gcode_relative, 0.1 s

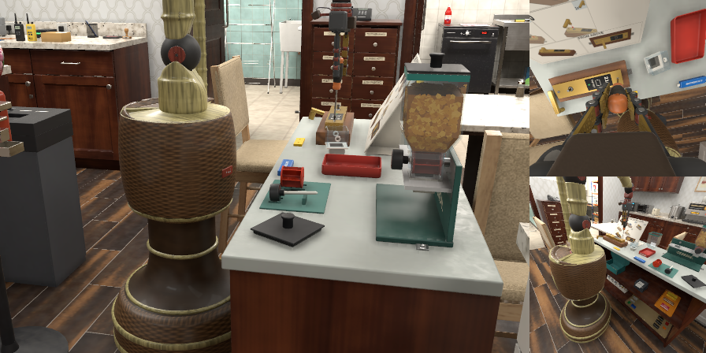R 492 211 1000, 0 0 -100, 11 -99 0, 31. Base. Camera 1109 -1416 1241, -45 83 -33, 88 48 0

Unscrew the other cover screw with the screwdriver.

G91 G1 X-0.5 Y1.4 Z0.1 A-0.3 B0.0 C12.5 S0.3
